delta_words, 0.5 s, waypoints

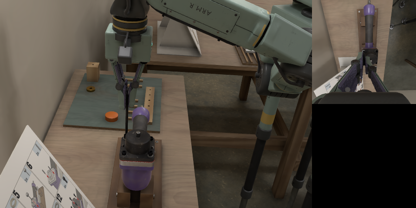R -33 396 665, 0 100 0, 100 0 -5, 4. Camera 666, 3 52 85, 100 -6 0

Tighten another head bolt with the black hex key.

R left 4 down 2 near 1 ccw 41 close 4
